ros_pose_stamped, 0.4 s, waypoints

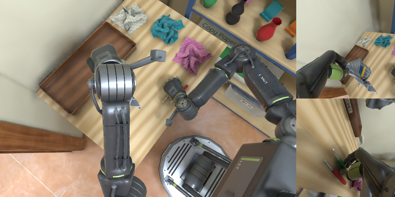R 435 -216 18, -6 -53 -85, 99 -11 0, 10, tips 15 36 124, 21 60 125, 3 61 125, -13 54 122, -27 57 109. L 578 -33 396, 0 -4 -100, -90 44 -2, 0, tips 16 -44 122, 21 -57 125, 4 -54 124, -12 -52 122, -27 -54 109. Base. Camera 375 97 933, 14 -21 -97, -81 -59 1
right_pose: {position: {x: 0.4352, y: -0.2161, z: 0.0185}, orientation: {x: 0.716, y: 0.641, z: -0.205, w: 0.185}}
right_gripper: {position: 0.0097}
right_thumb: {thumb_x: 0.0152, thumb_y: 0.0357, thumb_z: 0.1240}
right_index: {index_x: 0.0213, index_y: 0.0601, index_z: 0.1254}
right_middle: {middle_x: 0.0035, middle_y: 0.0606, middle_z: 0.1251}
right_ring: {ring_x: -0.0125, ring_y: 0.0544, ring_z: 0.1218}
right_little: {little_x: -0.0272, little_y: 0.0569, little_z: 0.1093}
left_pose: {position: {x: 0.5781, y: -0.0335, z: 0.3961}, orientation: {x: 0.529, y: -0.848, z: 0.017, w: 0.014}}
left_gripper: {position: 0.0000}
left_thumb: {thumb_x: 0.0157, thumb_y: -0.0436, thumb_z: 0.1222}
left_index: {index_x: 0.0211, index_y: -0.0567, index_z: 0.1251}
left_middle: {middle_x: 0.0042, middle_y: -0.0543, middle_z: 0.1240}
left_ring: {ring_x: -0.0125, ring_y: -0.0517, ring_z: 0.1217}
left_little: {little_x: -0.0274, little_y: -0.0535, little_z: 0.1095}
base: {forward: 0.0000, left: 0.0000, turn_left: 0.000}

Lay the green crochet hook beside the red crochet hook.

right_pose: {position: {x: 0.4351, y: -0.2161, z: 0.0185}, orientation: {x: 0.717, y: 0.641, z: -0.205, w: 0.184}}
right_gripper: {position: 0.0189}
right_thumb: {thumb_x: 0.0152, thumb_y: 0.0304, thumb_z: 0.1240}
right_index: {index_x: 0.0213, index_y: 0.0636, index_z: 0.1254}
right_middle: {middle_x: 0.0035, middle_y: 0.0657, middle_z: 0.1252}
right_ring: {ring_x: -0.0125, ring_y: 0.0630, ring_z: 0.1218}
right_little: {little_x: -0.0271, little_y: 0.0651, little_z: 0.1093}
left_pose: {position: {x: 0.5781, y: -0.0334, z: 0.3963}, orientation: {x: 0.529, y: -0.848, z: 0.017, w: 0.014}}
left_thumb: {thumb_x: 0.0166, thumb_y: -0.0513, thumb_z: 0.1193}
left_index: {index_x: 0.0202, index_y: -0.0506, index_z: 0.1226}
left_middle: {middle_x: 0.0043, middle_y: -0.0530, middle_z: 0.1234}
left_ring: {ring_x: -0.0125, ring_y: -0.0525, ring_z: 0.1218}
base: {forward: 0.0000, left: -0.0001, turn_left: 0.000}
